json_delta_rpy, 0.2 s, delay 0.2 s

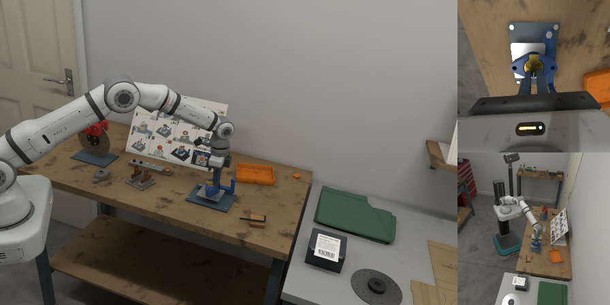R 744 112 86, 0 0 -100, 51 86 0, 10. Base. Camera 379 -1023 852, 29 83 -47, 95 -28 10

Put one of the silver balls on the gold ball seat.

{"arm": {"position": {"x": -0.3, "y": -0.1, "z": -0.4}, "grip": 0.23}}
